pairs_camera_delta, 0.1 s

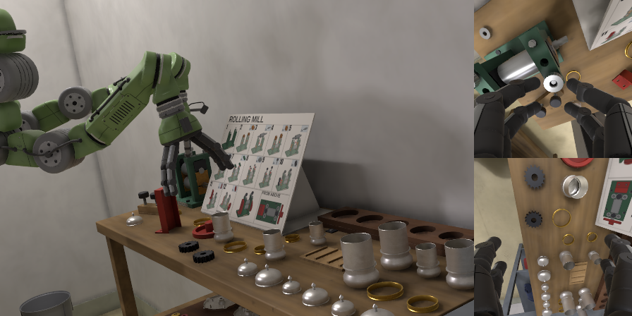R -86 42 1355, 37 92 10, 80 -37 47, 126, tips 18 -74 147, 18 74 147, -18 74 147, -18 -74 147. L -168 -21 1859, 7 98 16, 4 16 -99, 32, tips 18 24 146, 18 -24 146, -18 -24 146, -18 24 147. Base. Camera 430, -17 -97 -16

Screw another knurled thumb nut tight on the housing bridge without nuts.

R: position x=+0 y=+0 z=+0 index index_x=+0 index_y=+0 index_z=+0 middle middle_x=+0 middle_y=+0 middle_z=+0 ring ring_x=+0 ring_y=+0 ring_z=+0 | L: position x=+1 y=+1 z=-5 rotation rx=-2.9 ry=-16.5 rz=-2.7 grip=-3 thumb thumb_x=+0 thumb_y=-2 thumb_z=+1 index index_x=+0 index_y=+2 index_z=+1 middle middle_x=+0 middle_y=+2 middle_z=+1 ring ring_x=+0 ring_y=-3 ring_z=+0 | base forward=+0 left=+0 turn_left=+0.0
